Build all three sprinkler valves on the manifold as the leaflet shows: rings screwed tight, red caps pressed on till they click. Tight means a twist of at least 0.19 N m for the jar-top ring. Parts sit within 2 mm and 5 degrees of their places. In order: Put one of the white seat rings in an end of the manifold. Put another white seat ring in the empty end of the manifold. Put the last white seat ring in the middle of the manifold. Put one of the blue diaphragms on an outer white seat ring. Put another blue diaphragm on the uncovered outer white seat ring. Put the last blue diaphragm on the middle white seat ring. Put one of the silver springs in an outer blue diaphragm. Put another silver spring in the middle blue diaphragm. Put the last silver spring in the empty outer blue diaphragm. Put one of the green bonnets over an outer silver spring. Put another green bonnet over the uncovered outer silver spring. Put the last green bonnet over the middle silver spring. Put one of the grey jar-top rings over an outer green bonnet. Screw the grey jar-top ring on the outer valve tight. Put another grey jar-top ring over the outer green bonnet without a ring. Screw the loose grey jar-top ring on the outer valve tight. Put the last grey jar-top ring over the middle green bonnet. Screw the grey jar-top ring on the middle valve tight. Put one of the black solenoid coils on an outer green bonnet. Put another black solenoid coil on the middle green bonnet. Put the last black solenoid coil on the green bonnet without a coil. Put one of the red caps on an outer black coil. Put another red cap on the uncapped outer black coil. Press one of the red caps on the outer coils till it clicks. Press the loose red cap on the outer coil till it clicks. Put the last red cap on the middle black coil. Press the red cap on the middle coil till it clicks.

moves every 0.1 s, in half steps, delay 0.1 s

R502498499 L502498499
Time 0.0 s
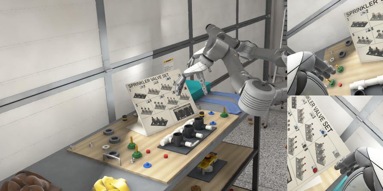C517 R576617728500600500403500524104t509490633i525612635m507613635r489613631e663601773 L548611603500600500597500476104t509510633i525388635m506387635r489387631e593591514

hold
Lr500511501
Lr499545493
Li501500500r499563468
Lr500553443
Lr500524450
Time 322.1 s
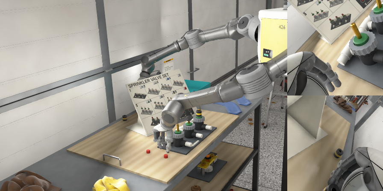C517 R485660739500600500438500422020t515530634i526567635m506566635r489545562e575569747 L513668582500600500544500410033t515474634i525425635m507424636r489457571e594580524

R499400455498480498500t501517495r500501499
R500402453498478500500t501516495e487452499
R502408453500478500500t501516495e489456496
R504414452500480500500t501516495
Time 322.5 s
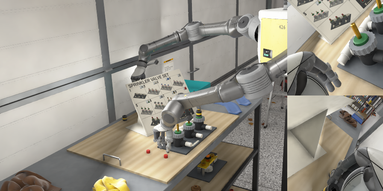C517 R485641731500600500449500414019t515531634i526567636m507566636r489546560e576558749 L513668582500600500544500410033t515474634i525425635m507424636r489457571e594580524

R506418452498480498500t501516495
R507424454498482498500t501516495
R509432455500482498500t501516495
R511436455500482500500t500516495
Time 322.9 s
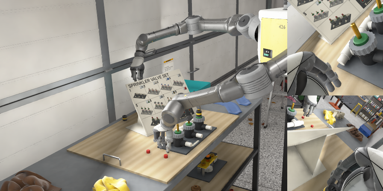C517 R485625721500600500462500408019t515531634i526567636m507566636r489546560e576550750 L513668582500600500544500410033t515474634i525425635m507424636r489457571e594580524

R513438454498482500500t500516496i498491497
R515442454498482500500t500516496
R519446453500484498500t500516496
R519450453500484498500t500516495i498492497
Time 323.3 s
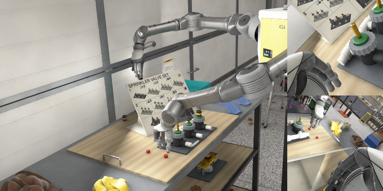C517 R487612712500600500474500403019t515531634i526567635m507566636r489546560e576545750 L513668582500600500544500410033t515474634i525425635m507424636r489457571e594580524

R521454453500484500500t500516495
R524458450500484500500t500517495e492486491
R526460450500484500500t500516496
R528464449498484500500t500516496
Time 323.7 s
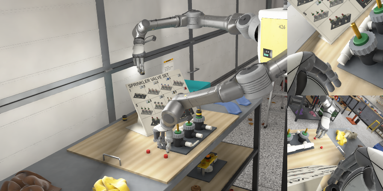C517 R490604703500600500484500401019t515531634i526567635m507566636r489546560e575542749 L513668582500600500544500410033t515474634i525425635m507424636r489457571e594580524

R530472451498484498500t500516496
R532478450500484498500t500517496
R532480450500484500500t500517496
R536486449500484500500t500517495
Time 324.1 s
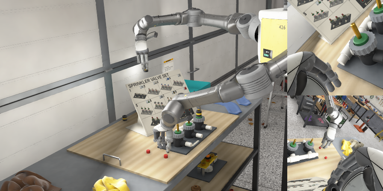C517 R496598692500600500497500400019t515531634i526567635m507566636r489546560e575540748 L513668582500600500544500410033t515474634i525425635m507424636r489457571e594580524

R538490449498486500500t500517495
R540496449498486500500t500517495
R542502448500484500500t500516495
R544508448500484498500t500516495
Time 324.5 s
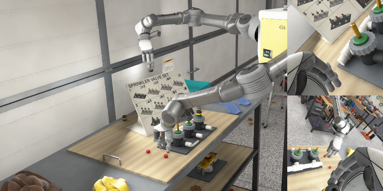C517 R503596681499600500508500400019t515531634i526567635m507566636r489546560e575540748 L513668582500600500544500410033t515474634i525425635m507424636r489457571e594580524

R544512448500484498500t500516495e488506490
R546518447500484500500t500516495e485508489
R550522445500482500500t500516495
R555528443498480500500t500516495i499492498
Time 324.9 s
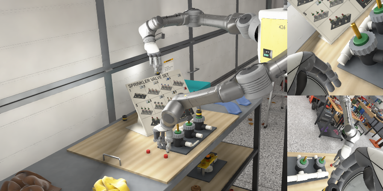C517 R512599671500600500520500402019t515531634i526567635m507566636r489546560e573540747 L513668582500600500544500410033t515474634i525425635m507424636r489457571e594580524

R557534441498480500500t500516496
R557542439500480500500t499516496
R557546439500480500500t499516495
R560552434500480498500t499517495
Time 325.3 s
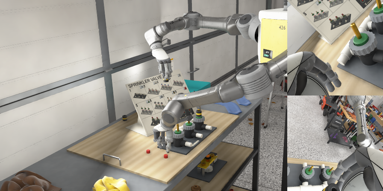C517 R523607659500600500534501406019t515531634i526567635m507566636r489546560e570545745 L513668582500600500544500410033t515474634i525425635m507424636r489457571e594580524

R561560432498480498500t499517495
R561564430498480500500t499516495
R559566430500480500500t499516495e467556458
R553564432500480500500t499516495e465554452
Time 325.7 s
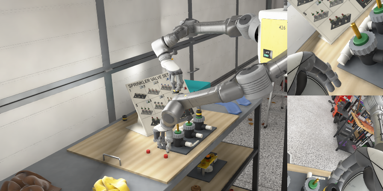C517 R533617647500600500546500411019t515531634i526567636m507566636r489546560e564555739 L513668582500600500544500410033t515474634i525425635m507424636r489457571e594580524

R544558438498484502500t499516495
R529536461498492502500t499516495
R513510485t499516495
R506498499t499516495 L504496501
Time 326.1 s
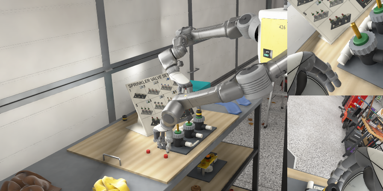C517 R543631633500600500557500418019t515531634i526567636m507566636r489546560e559565731 L513668582500600500544500410033t515474634i525425635m507424636r489457571e594580524

Rt499516496
R503500497500498500500t499516496
R510518481500494500500t499516496
R518536468500492500500t499516495
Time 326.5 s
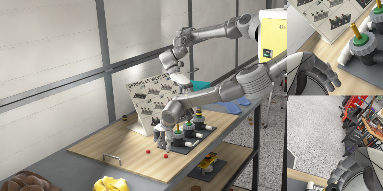C517 R544631633500600500557500418019t515531634i526567636m507566636r489546560e559565731 L513668583500600500544500410033t515474634i525425635m507424636r489457571e594580524

R516538470500494500500t499516495
R510526481500496500500t499516495
R507512492t499516495
Rt499516495
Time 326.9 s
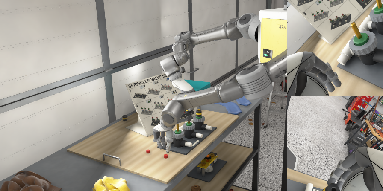C517 R546638628500600500560500420019t515531634i526567636m507566636r489546560e557571726 L513668582500600500544500410033t515474634i525425635m507424636r489457571e594580524

R504498499t499516496
Rt499516496
Rt499516496
Rt499516495
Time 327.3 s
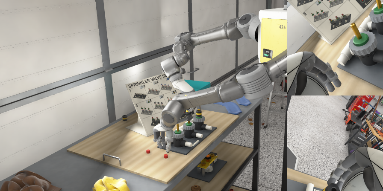C517 R546639627500600500561500421019t515531634i526567636m507566636r489546560e557572726 L513668583500600500544500410033t515474634i525425635m507424636r489457571e594580524

R502498500t499516495
Rt499516495
R502500500t499516495
Rt499516495
Rt499516496
Rt499516496
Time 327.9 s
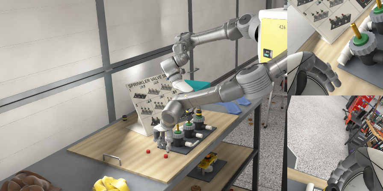C517 R546639627500600500561500421019t515531634i526567636m507566636r489546560e557572726 L513668582500600500544500410033t515474634i525425635m507424636r489457571e594580524

R503500503t498516496
R504506509t499516495
R504512511t498516495
R504514509t498516495
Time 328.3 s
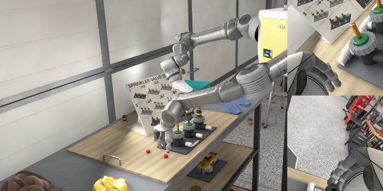C517 R546640628500600500561500421019t515531634i526567636m507566636r489546560e557572727 L513668582500600500544500410033t515474634i525425635m507424636r489457571e594580524

R503514503t498516495
R502514500t498516495
R502516500t498516495
R504520499t498516496
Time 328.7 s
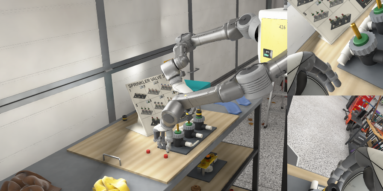C517 R546644630500600500561500421019t515531634i526567636m507566636r489546560e558574727 L513668582500600500544500410033t515474634i525425635m507424636r489457571e594580524

R504526499t498516496
R504530499t498516496
R504530499t498516495
R504524499500500502500t498516495
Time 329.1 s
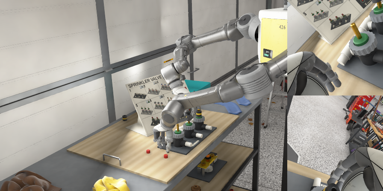C517 R546648630500600500561500421019t515531634i526567636m507566636r489546560e559577726 L513668582500600500544500410033t515474634i525425635m507424636r489457571e594580524

R504514499t498516495
Rt498516495
Rt498516495
Rt498516495
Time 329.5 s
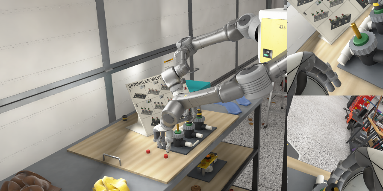C517 R547653630500600500561500421019t515531634i526567636m507566636r489546560e559579726 L513668582500600500544500410033t515474634i525425635m507424636r489457571e594580524

Rt498516495
R502498500t499508498i499496499m500496499
R502498500500498500500t500500501i500499500m500499500
Rt500499500i500501500m500501500
R502498498500500500500
R503496497t500500499i500501499m500501499
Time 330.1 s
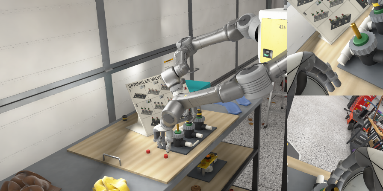C517 R546653630500600500561500421022t515529635i526567636m507567636r489546560e559579726 L513668582500600500544500410033t515474634i525425635m507424636r489457571e594580524

R504494499t500499500i500501500m500501500
R502484500t499496500i500506500m500506500r500500501
R502468500t499492500i500510500m500511500r500498505
R500462500t498490500i499512500m500512500r500497507
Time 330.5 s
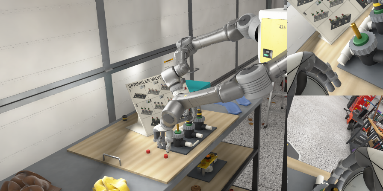C517 R546652630500600500561500421026t515527634i526570636m507569636r489546560e559579726 L513668582500600500544500410033t515474634i525425635m507424636r489457571e594580524

R499466504t499493500m500509500r500497507
R487468515500502500500t500498500r500499506
R473462526500508500500t500501500i500501500
R459450537500514500500e505456525
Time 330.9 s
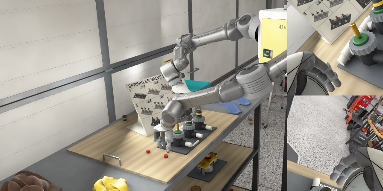C517 R545645631500600500561500421047t513518634i525582636m507582636r489543569e559574728 L513668582500600500544500410033t515474634i525425635m507424636r489457571e594580524

R449436548500522500500r500500501
R440426554500530500500
R438424556502536500500
R438424556502538500500
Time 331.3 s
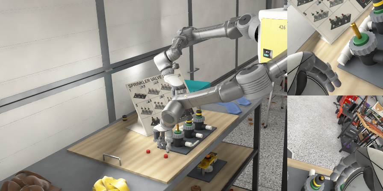C517 R536635639500600499551500414046t513519634i526582636m507582636r489543571e562564735 L513668583500600500544500410033t515474634i525425635m507424636r489457571e594580524

R438424554500540500500
R438428554500540500500
R438434554500538500500
R441440551500536500500
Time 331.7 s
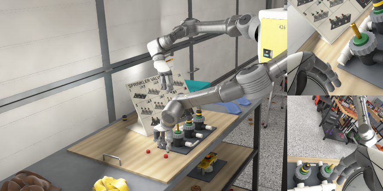C517 R520617652500600500521500402046t513519634i526582636m507582636r489543571e567552743 L513668582500600500544500410033t515474634i525425635m507424636r489457571e594580524

R441446549500534500500e510464508
R447454548502530500500e507470505
R450462545502526502500 Le496500509
R453468541500524502500
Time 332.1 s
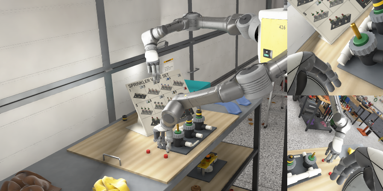C517 R509607662500600499499499400046t513519634i526582636m507582636r489543571e571544746 L513668583500600500544500410033t515474634i525425635m507424636r489457571e594580524

R453472541500524502500
R453478541500522500500
R453482541500522500500
R455488540500522502500
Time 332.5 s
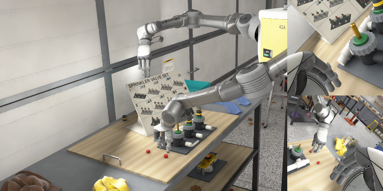C517 R499601671500600500481500402046t513519634i526582636m507582636r489543571e572542746 L513668583500600500544500410033t515474634i525425635m507424636r489457571e594580524

R455494540502520502500
R459500537502518502500
R462506535500518502500
R464512532500518502500
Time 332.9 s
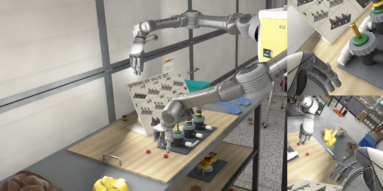C517 R487600681500600500466500406046t513519634i526582636m507582636r489543571e571542745 L513668582500600500544500410033t515474634i525425635m507424636r489457571e594580524

R464518532500518500500
R464522532500518500500
R467526529502516502500
R469532527502516502500
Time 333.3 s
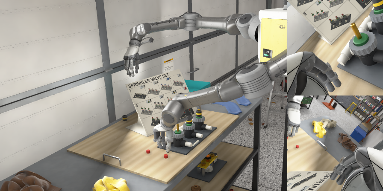C517 R479604688501600499454500411046t513519634i526582636m507582636r489543571e569545744 L513668582500600500544500410033t515474634i525425635m507424636r489457571e594580524

R471538527500516502500
R471544527500518502500
R473550526500518502500
R474554524500516502500
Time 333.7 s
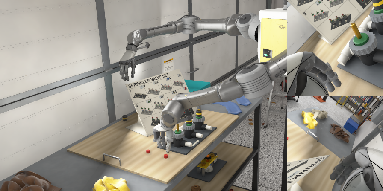C517 R472612694501600499443500418046t513519634i526582636m507582636r489543571e567550742 L513668582500600500544500410033t515474634i525425635m507424636r489457571e594580524

R478556521500516502500
R477562519502516502500e485532479
R479574519502516502500e480538474
R478582521500518502500
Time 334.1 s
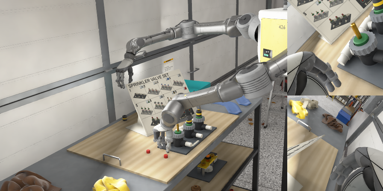C517 R466625699501600499434500425046t513519634i526582636m507582636r489543571e565556739 L513668583500600500544500410033t515474634i525425635m507424636r489457571e594580524

R481590518500518502500
R483594516500516502500
R486598513502514502500
R490594510502512502500
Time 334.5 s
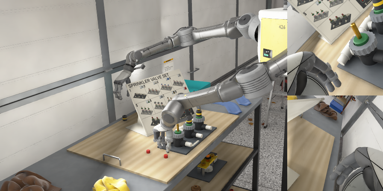C517 R461643703501600499425500433046t513519634i526582636m507582636r489543571e561567734 L513668582500600500544500410033t515474634i525425635m507424636r489457571e594580524

R493584506500508502500
R497566505500506502500
R500546502
R502524500
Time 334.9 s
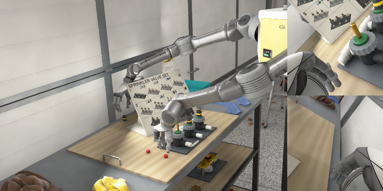C517 R459662705501600499421500438046t513519634i526582636m507582636r489543571e559578725 L513668582500600500544500410033t515474634i525425635m507424636r489457571e594580524

hold
hold
hold
hold
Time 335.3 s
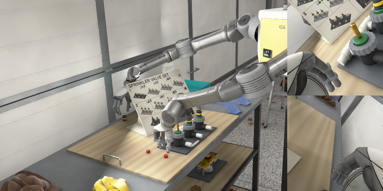C517 R458665705500600500421500439046t513519634i526582636m507582636r489543571e558581723 L513668582500600500544500410033t515474634i525425635m507424636r489457571e594580524

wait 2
R507494496
hold
R506494499
hold
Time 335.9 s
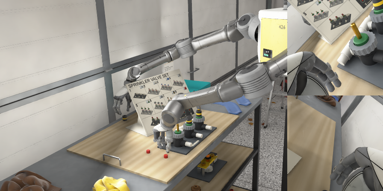C517 R459665705500600500421500439046t513519634i526582636m507582636r489543571e558581724 L513668582500600500544500410033t515474634i525425635m507424636r489457571e594580524

hold
R505508497t500502500i500498500m500498500
R503520497t501505500i500495500m500494500
R503530497i500495500
R505530497t501504500i500495500m500494500
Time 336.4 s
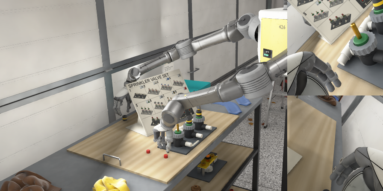C517 R458667705500600500421500439042t514521634i526580636m507580636r489543571e558582722 L513668582500600500544500410033t515474634i525425635m507424636r489457571e594580524

R505524497t501504500i500495500m500494500
R506514499i500495500m500494500
R505504497t501504500i500495500m500494500
R506498499t501504500i500494500m500494500
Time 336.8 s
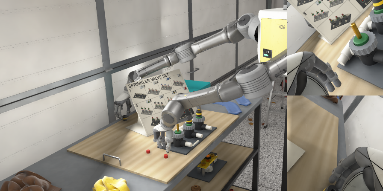C517 R458673705500600499421500439030t515526634i526573636m507572636r489543571e556586716 L513668582500600500544500410033t515474634i525425635m507424636r489457571e594580524

Rt500499500i500494500m500494500
Ri500494500m500494500
Rm500499499
Rt501509499i500498499m500498498
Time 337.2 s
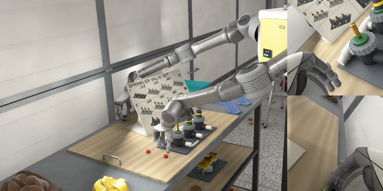C517 R458674705500600500421500439023t515526634i526566636m507566636r489543571e556586716 L513668582500600500544500410033t515474634i525425635m507424636r489457571e594580524

Rt502514498i499498499m500497498r500500497
Rt501514497
Rt501513497i499495498m500494498r500500497
R505492497t501512497r500500497
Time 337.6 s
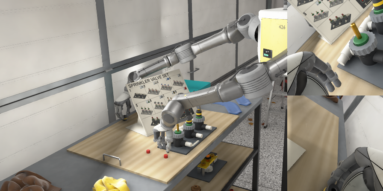C517 R458674705500600500421500439021t515529634i525567636m507566635r489543569e556586716 L513668583500600500544500410033t515474634i525425635m507424636r489457571e594580524

R501484496t501511497i499494498r500500497
R496472493t501511497r500501497e490484492
R488456480500496502500t501511497r500501497e480476484
R479442468500494502500t501511497r500501497
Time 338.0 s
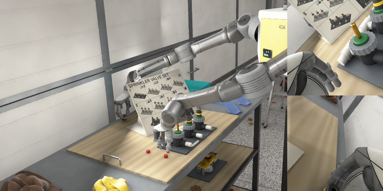C517 R457672705500600500421500439020t515530634i526566635m507566635r489544565e556585716 L513668583500600500544500410033t515474634i525425635m507424636r489457571e594580524

R472434455500492500500t501511497r500501497
R473432450500492500500t501511497
R479434447500492500500t501512497r500501498
R485438450500492500500t501511497r500502499
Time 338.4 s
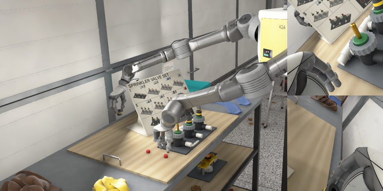C517 R451660697500600500424500435020t515529634i526566635m507566635r489545561e551579712 L513668582500600500544500410033t515474634i525425635m507424636r489457571e594580524

R489442449500492500500t501512497
R491442447500494500500t501514497i499493498m499493497
R497446446500494500500t501516496m499492497
R501448445500492500500t501516496i499492498
